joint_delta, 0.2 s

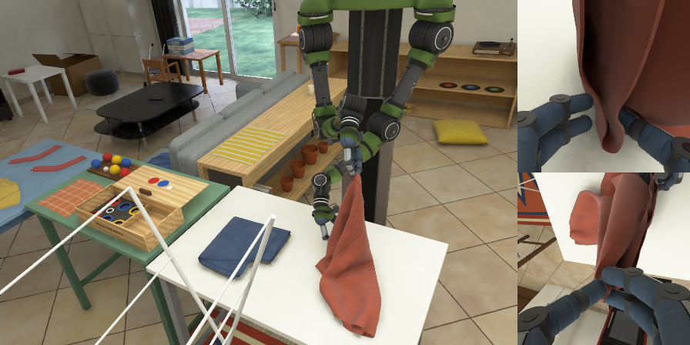R joints -30 17 116 -27 -73 -141, 609 19 1151, 43 20 -88, -90 22 -38, 0, tips 0 -6 141, 12 7 144, -12 7 145. L joints -44 26 42 -69 -49 -141, 587 -25 825, 38 61 -70, 87 -49 5, 16, tips 0 16 142, 12 -18 144, -12 -18 144. Torso joints 723. Base. Camera 1729 155 1852, -79 -33 -52, -34 94 -9

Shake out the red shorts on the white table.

R500500501500500500500t500520488i500483492m500483490 L500500500500500500498t500500501i500502500m500502500
